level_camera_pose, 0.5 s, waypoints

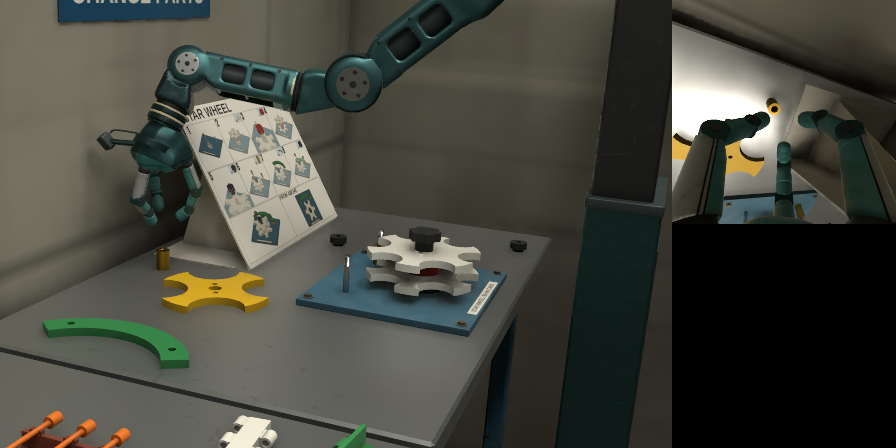R -271 381 1438, -2 97 26, 54 -20 81, 40, tips 0 -28 153, 24 14 153, -25 14 153. Base. Camera 485, 1 26 97, 100 -5 0
R432595610498597526554480581040t500500500i500500500m500500500 B500500500

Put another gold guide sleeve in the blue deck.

R432605610498597526555480581040
